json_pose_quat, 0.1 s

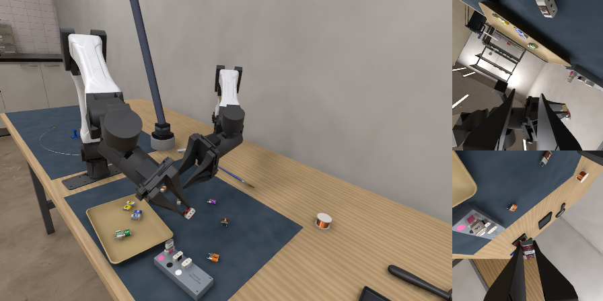R 495 -311 112, 76 33 -56, 0 86 52, 18. L 395 -230 102, -7 -96 -26, 94 2 -33, 36. Camera 813 -586 439, -57 71 -41, 76 65 8
{"right": {"position": [0.495, -0.311, 0.112], "rotation": [0.402, 0.114, 0.875, 0.243], "gripper": 0.018}, "left": {"position": [0.395, -0.230, 0.102], "rotation": [0.331, 0.479, 0.634, -0.508], "gripper": 0.036}}

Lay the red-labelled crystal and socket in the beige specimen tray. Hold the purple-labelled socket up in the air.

{"right": {"position": [0.487, -0.328, 0.099], "rotation": [0.366, 0.106, 0.905, 0.190], "gripper": 0.008}, "left": {"position": [0.379, -0.235, 0.090], "rotation": [0.331, 0.531, 0.631, -0.458]}}
